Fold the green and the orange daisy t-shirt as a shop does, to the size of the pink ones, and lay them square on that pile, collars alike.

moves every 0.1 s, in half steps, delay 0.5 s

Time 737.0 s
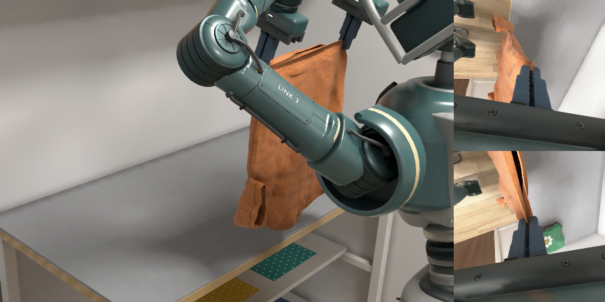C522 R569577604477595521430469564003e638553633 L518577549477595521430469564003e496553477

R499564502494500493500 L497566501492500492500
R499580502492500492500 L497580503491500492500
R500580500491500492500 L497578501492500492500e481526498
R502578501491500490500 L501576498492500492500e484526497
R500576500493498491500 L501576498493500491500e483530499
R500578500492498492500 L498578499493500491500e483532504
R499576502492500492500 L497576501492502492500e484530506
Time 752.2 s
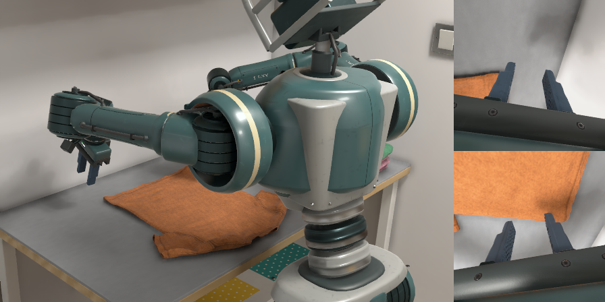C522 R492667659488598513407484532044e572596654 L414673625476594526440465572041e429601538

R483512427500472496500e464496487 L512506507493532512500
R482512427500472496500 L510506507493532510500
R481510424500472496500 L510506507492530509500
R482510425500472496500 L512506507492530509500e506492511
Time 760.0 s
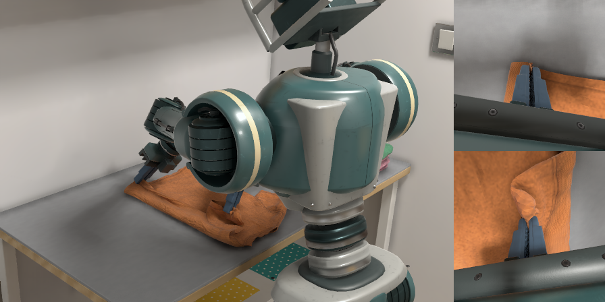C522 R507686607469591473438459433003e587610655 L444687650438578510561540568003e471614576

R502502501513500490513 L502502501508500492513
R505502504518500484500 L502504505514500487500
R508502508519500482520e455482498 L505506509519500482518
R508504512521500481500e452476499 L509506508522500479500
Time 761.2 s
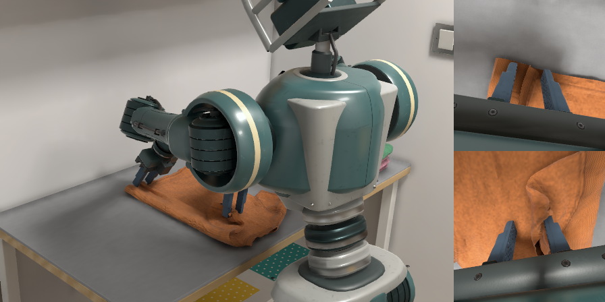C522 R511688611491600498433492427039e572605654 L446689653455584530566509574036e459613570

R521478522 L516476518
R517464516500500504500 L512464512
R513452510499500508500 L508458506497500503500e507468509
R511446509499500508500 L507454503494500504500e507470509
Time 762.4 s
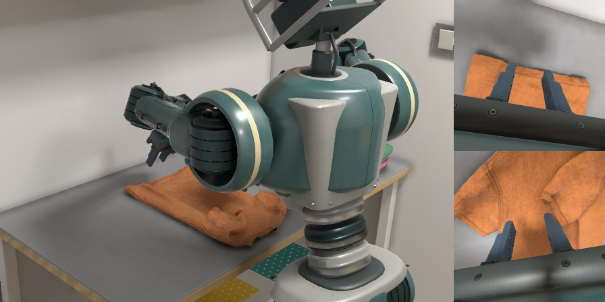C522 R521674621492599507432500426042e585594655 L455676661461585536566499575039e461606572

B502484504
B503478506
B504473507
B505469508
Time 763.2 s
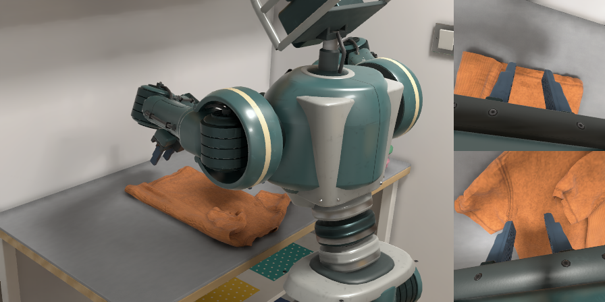C522 R525673626492599507433500425042e588594660 L458676665461585535565499576039e464607575

R498500499 B504471508
B504474507
B503479505
R500500500 B502485504
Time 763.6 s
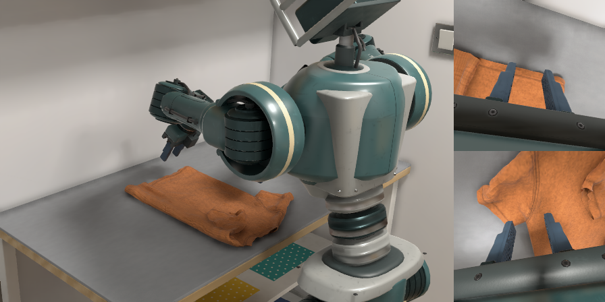C522 R533674636492599507435500424042e594594671 L464676674460585534563499578039e473607584

B501492502
hold
hold
R506514496497504501500 L513512506497504501500 B500500500
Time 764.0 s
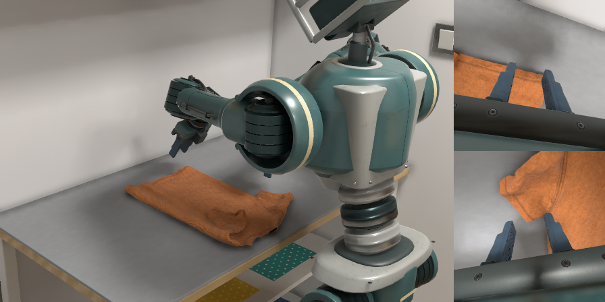C522 R538674645492599507437500422042e599594682 L469676681459585533561499579039e480607591

R516526494495508502500 L527522514493508501500
R520532494492510503500 L534528517491510500500
R517530492492508503500 L531526514493510501500
R509518495 L518516508
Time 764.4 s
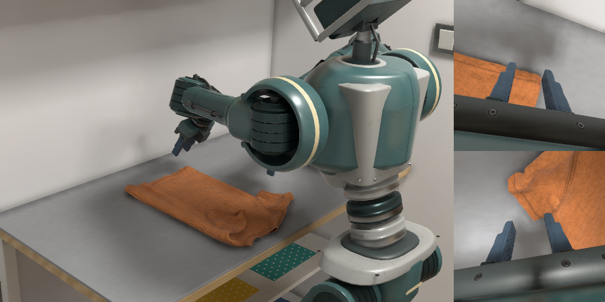C522 R540674647492599507438500422042e601594686 L471676683459585533561499579039e483607594

hold
R500500500 L500500500500500500500
L500500500
hold
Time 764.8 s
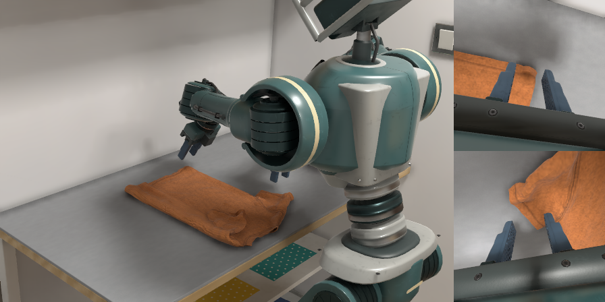C522 R543679646491600503433496426042e604597686 L476681685460586531565503576039e488610597

R502502501 L500502500
R507514503 L498512499
R513528506498502499500 L496524500
R511540505 L496532500
R506544502499500497500 L496536498
R502542501 L496534498
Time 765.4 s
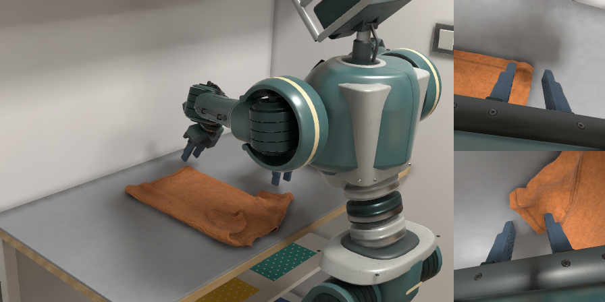C522 R544680645490599502433495426042e605599686 L478682686460586531567504575039e491612598

R500534500 L496530498
R501520498 L498518499
hold
R500504500
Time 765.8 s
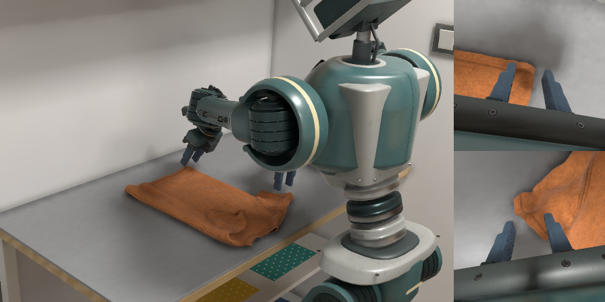C522 R546686646490600501432494427042e607602686 L477686686460586531566504575039e493615598

hold
R500504500497500501494 L500502500500500500491
R499504497 L498502499
R495504496500500500488 L495502496498500499486
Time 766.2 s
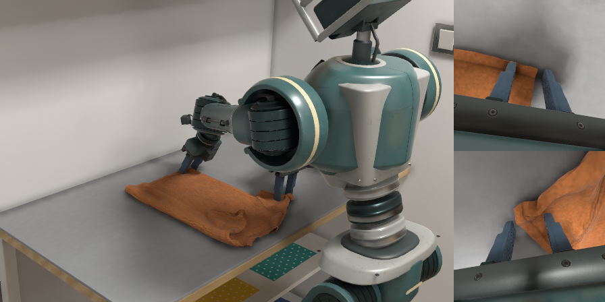C522 R546693646491600501432495426043e605606686 L476692686460586531567504575039e495619599

R491504490 L495502496
R492504492497500501491 L493502495501500498492
R492504492 L492502492
R495504496500500500493 L494504493500500500492
R494504493 L492504492500500500493
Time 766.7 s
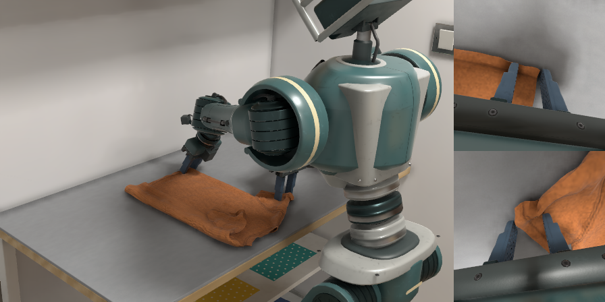C522 R546693646492600501432495426037e605606686 L476692686460586531567504575030e495619598

R496504494500500500492 L492504492
R492504492500500500493 L492504492498500499495
R494504493
R494504493500500500495
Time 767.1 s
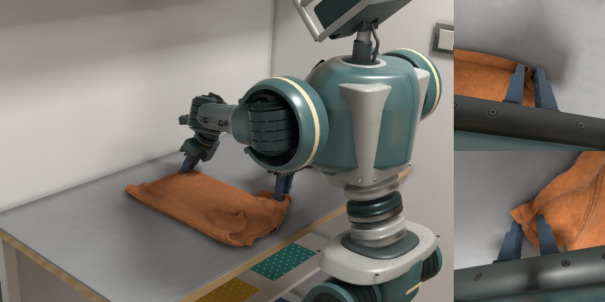C522 R545693645492600501433495426021e603606686 L475692684460586531567504574015e493618597

hold
hold
hold
hold
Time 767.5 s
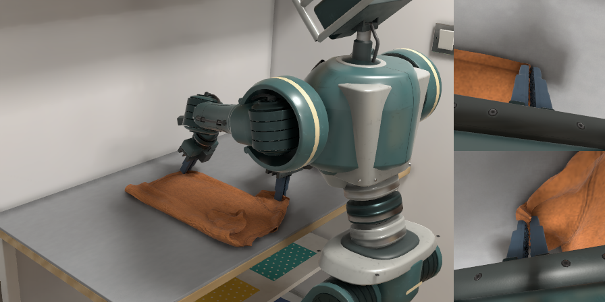C522 R543693643491600501433495426005e601607686 L474692683460586531567504574003e490618596

R497482497501500498500 L497492497503500499500
R495462496503500497500e487470501 L497480497504500495500
R492452494504500495500 L494476498508498492500
R490454489505500493500 L494478498508498492500e472478488
R483456484507500494500 L495482496508500492500
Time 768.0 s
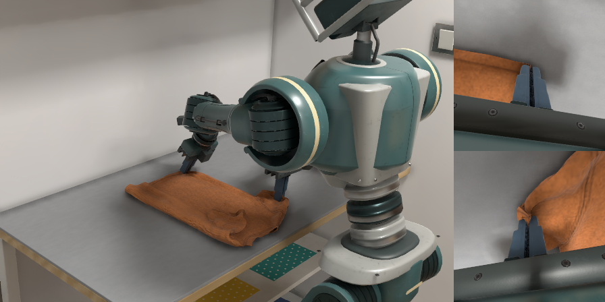C522 R543693643491600501433495426003e600607685 L474692683460586531567504574003e490618596

R477458477507500494500 L494482493510500491500
R471458470507500494500 L491482490511500490500
R465460465508500492500 L488482488511500490500
R461466459508500492500 L486486487510500491500
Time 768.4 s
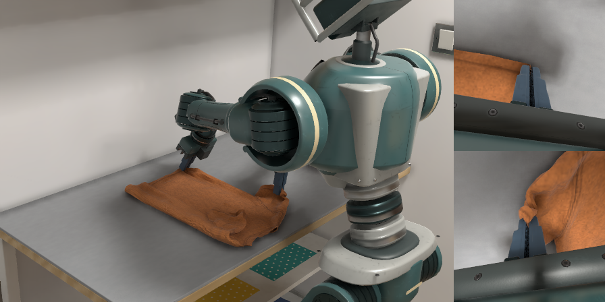C522 R542686642493600503433498426002e598602685 L473689683463586534566500575003e486615594

R455472452508500492500 L485488485510500491500
R451478448507500494500 L486490483511500490500
R448484445507500494500 L484494482512500488500
R448494445508500492500 L483498484511502490500
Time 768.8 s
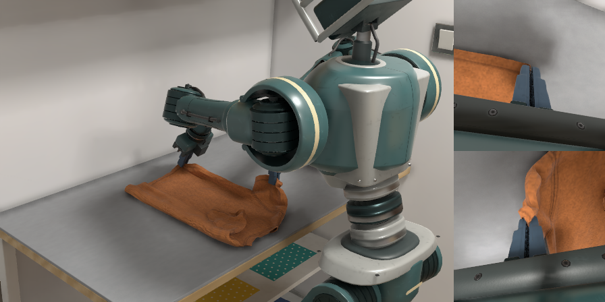C522 R537677637498600508433504426002e588597683 L472685681468586540566490574003e478611590

R448502443508500492500 L483500484511500490500
R451512446507500494500 L486504483511500490500
R453518452509500495500 L486508483511500490500
R458526456507500494500 L487510486511500490500
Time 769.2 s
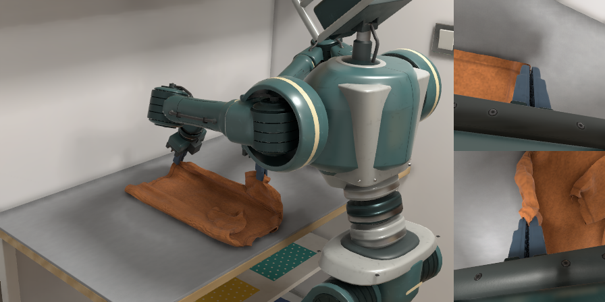C522 R528670627503599514433512427002e570594676 L469682678474585546565480573003e470610583

R465530461507500494500 L488510488511500490500
R470532468507500494500 L491512492510500491500
R476534474507500494500 L492514492508500491500
R481536483507500494500 L494514493508500492500
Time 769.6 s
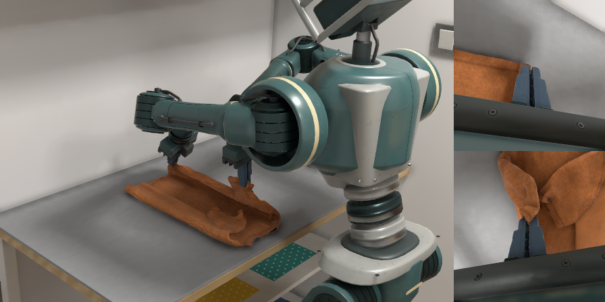C522 R516670615509598519434520428002e554596663 L465682674481582553563469571003e464611576

R488536488506500496500 L495514496508500492500
R492532492506500496500 L499514497509500493500
R495528496 L498512499507500494500
R498518499 L500508500503500497500
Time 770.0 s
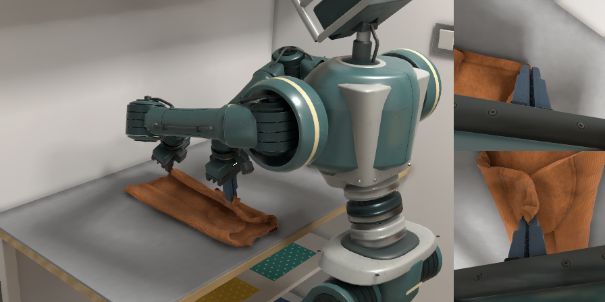C522 R508676607513596525435527429002e543601651 L463684671487579560560458568003e460614569

R500506500501500498500
hold
hold
R500500500
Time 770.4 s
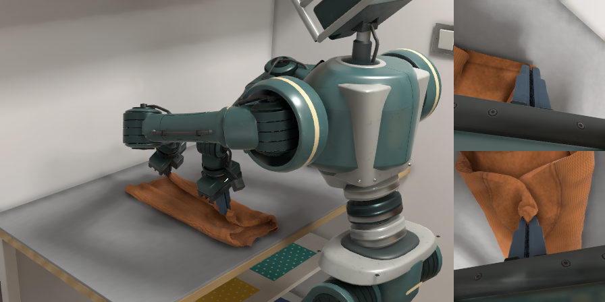C522 R505684604517594529436533431002e539606643 L462687670491576565558451565003e459617566

hold
hold
R500500500499500502500 L493500495499500502500
R500502500497500503513 L486502487496500505511
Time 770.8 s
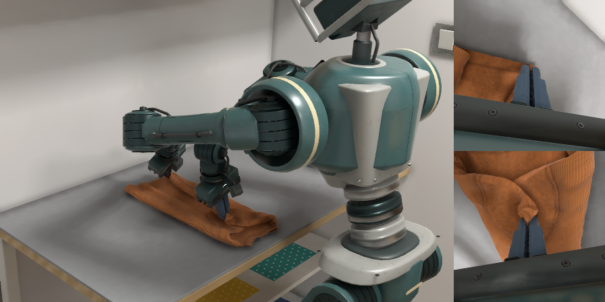C522 R505686604518594530436534431002e539607641 L462688670492575566557449565003e459618566

R497502497493500506500 L483504484490500509500
R492504492488500512522 L488506486483500514517e505478519
R490504489482500516500 L493506491477500518500
R490502489479500517516 L492504492474500524514
R488502486479500517500 L490504489474500526500
R487500486479500519500 L488502486472500525500
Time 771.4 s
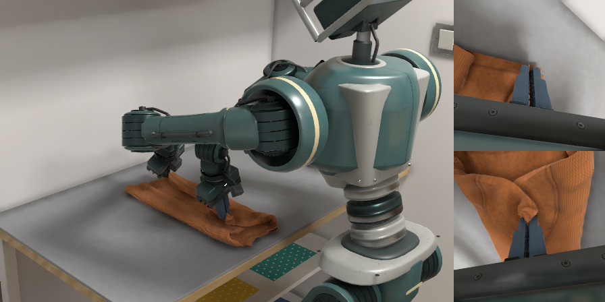C522 R505686603517594529436533431006e539607642 L460688669491576565558451565008e459617565

R484500482481500518500 L487500486474500524500
R483500479485500515500 L484498482478500521500
R480500476489500510500 L481498479482500516500
R478498475493500506500 L481498479486500512500
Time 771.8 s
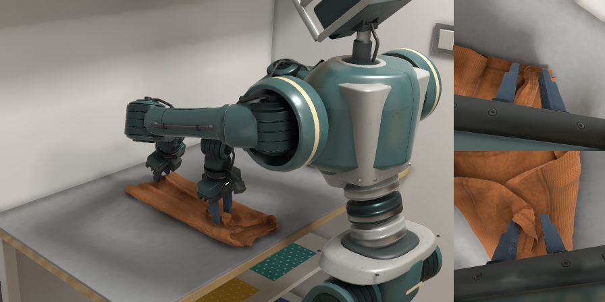C522 R503687601507598518433518428037e542607648 L458689667480583552564470571034e461613570

R477490477497500503503 L482490481492500508500
R480480480 L484480482
R488482486 L490482489
R496492494 L495492496
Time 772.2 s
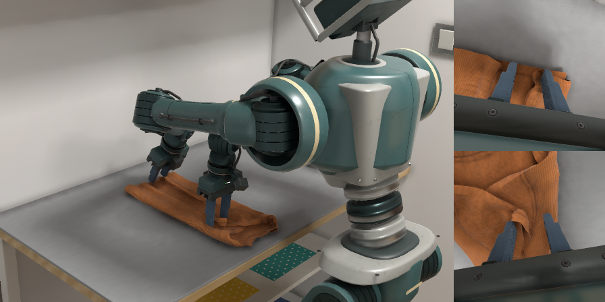C522 R500687598494600504432499426040e545609653 L455689663465586537567495574036e464610576

L500500500
hold
R500500500
hold
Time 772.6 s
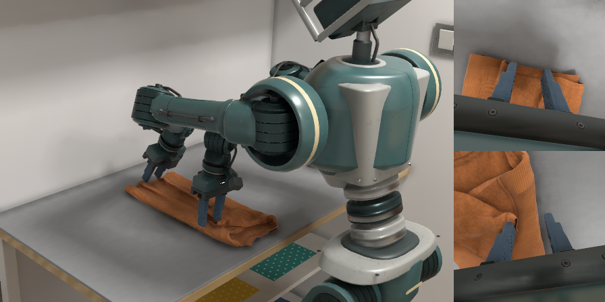C522 R495685593491600501432494427043e544609650 L451687659460586531567504574036e463607575

hold
R502494516498510499500 L498494495502490490503
R504486532496518500500 L494490489504482480500
R504482541496522500500 L492488488503478477500
R505484539496522500500 L494488489503478477500
R503484538495524502500 L493486491503478477500
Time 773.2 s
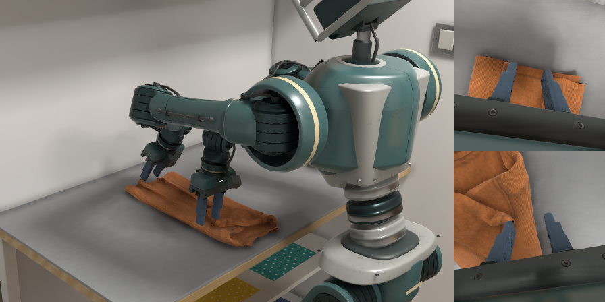C522 R495684592491600501432494427043e543609649 L451686659460586531567504574036e463607575

R503484538493524501500 L491486490503478477500
R505484539494522499500 L494488489505478478503
R505482539496522500500 L494488489505478478500
R503482538496522500500 L494486489505478478500e490494483
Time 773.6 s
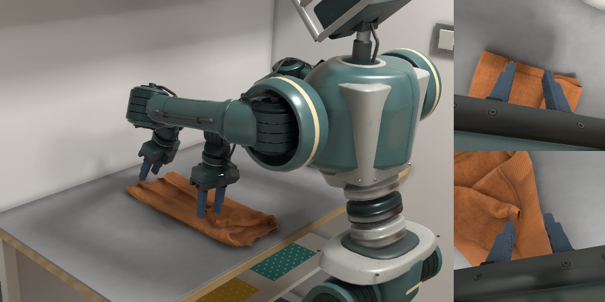C522 R495681598491600499425493434043e546608654 L450684657467590529558496581039e461606572

R503484538496522500503 L494486489503478477500
R505486539496522500500 L493486491503478477500
R505484539495524502500 L493486491505478478500
R503482538495524502500 L493486491505480478500
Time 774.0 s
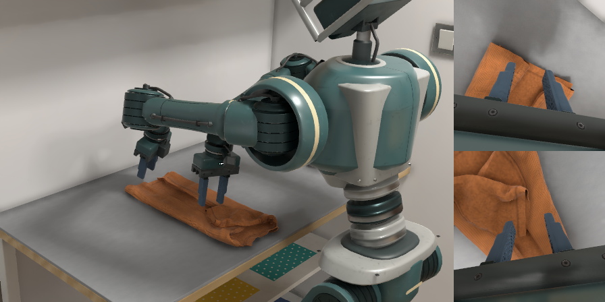C522 R496678606490599496415489449043e552606661 L448681655478594527542485589042e459607569

R502484536494522499500 L493488491503480477500
R495494531494518499500 L496494494503482484500
R489502526494518499500 L498500495500482489503
R484504521494518499500 L501504498500482491500
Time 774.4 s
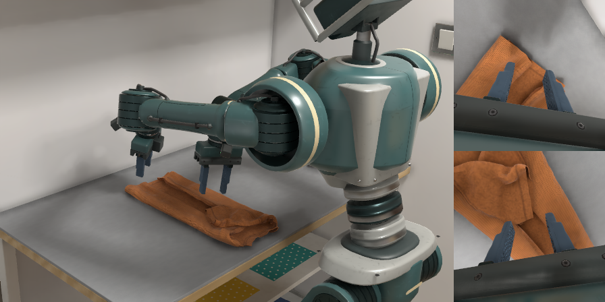C522 R497674614488599495407487464046e558605667 L447678652489596527524476594042e457606565

R483506525494520499500 L499504497498482488500
R481508529491524500500 L501504498498480488500
R478508532489526500500 L501502498498478488500
R475506533489526500500 L501504498499476487500
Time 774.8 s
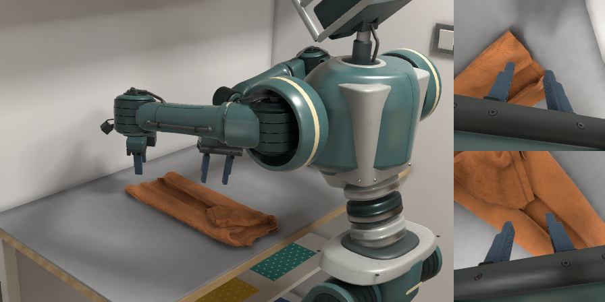C522 R497671622487599492403485480046e563604671 L446676650499596529505471596042e455607562

R474506535489528500500 L499504497500474485500
R473508536489530500500 L498506495498472484500e499500502
R473508538487532499500e502504501 L499504497497472486500
R472508540487532499500e501508498 L501502498497472486500
